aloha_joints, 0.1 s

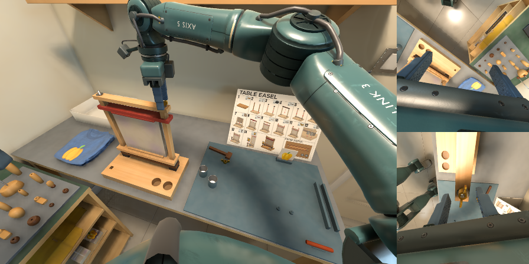R joints 109 0 -97 54 -71 96 -25, 533 25 377, 1 0 -100, 98 -19 1, 49. L joints 126 73 -85 124 -57 115 -121, 290 300 440, 0 0 -100, 0 100 0, 110. Torso joints 432. Base. Camera 112 -14 608, 74 -13 -66, -17 -99 0
[2.191, 1.279, -1.487, 2.167, -1.002, 2.006, -2.116, 1.00, 1.909, -0.008, -1.688, 0.943, -1.232, 1.669, -0.435, 0.45, 0.432, 0.000, 0.000, 0.000]

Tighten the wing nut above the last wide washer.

[2.192, 1.279, -1.487, 2.167, -1.002, 2.006, -2.116, 1.00, 1.890, -0.012, -1.651, 0.936, -1.270, 1.693, -0.911, 0.45, 0.432, 0.000, 0.000, 0.000]
